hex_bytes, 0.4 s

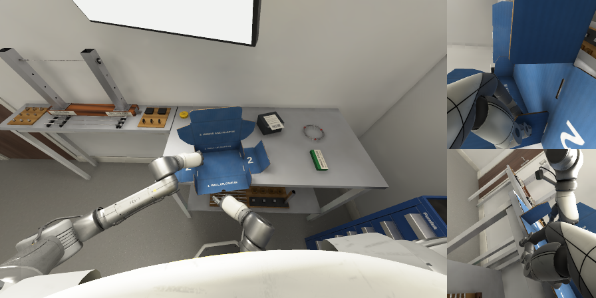R 13 735 240, -7 88 46, -80 -33 51, 0, tips 27 85 103, 30 115 134, 5 43 73, -11 40 64. L -138 663 450, -7 67 74, -99 0 -10, 0, tips 17 -43 133, 18 -55 135, 7 -48 68, -11 -47 60. Base. Head -6 53. Camera 1489, 0 80 60, 100 0 0

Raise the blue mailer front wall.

6F9902714800800800FFF8008008008008008008048037F28008008008017FE805800800800FFF800800800800800800800800800800800800800800800800800
